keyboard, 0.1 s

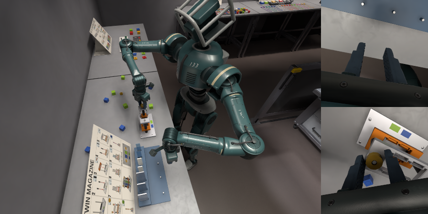R -130 764 708, 1 100 0, 77 0 -64, 34. L 34 772 344, 0 100 0, -19 0 98, 32. Base. Camera 919, -1 74 67, 100 1 0

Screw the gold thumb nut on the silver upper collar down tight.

R> q13
